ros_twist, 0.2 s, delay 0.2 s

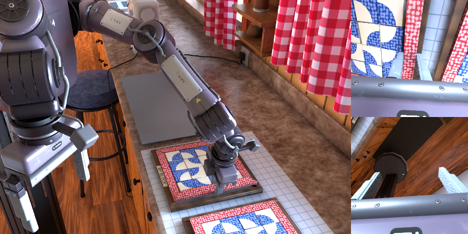R 468 -338 360, 0 0 -100, 0 -100 0, 110. L 580 106 56, -16 18 -97, 64 -73 -24, 22. Base. Camera 826 -625 762, -39 76 -53, 90 44 -2

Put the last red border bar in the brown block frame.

right_twist: {linear: {x: 0.000, y: 0.000, z: 0.000}, angular: {x: 0.00, y: 0.00, z: 0.00}}
right_gripper: {position: 0.110}
left_twist: {linear: {x: -0.012, y: 0.013, z: -0.020}, angular: {x: 0.00, y: 0.00, z: 0.00}}
left_gripper: {position: 0.016}
cmd_vel: {linear: {x: 0.000, y: 0.000}, angular: {z: 0.00}}
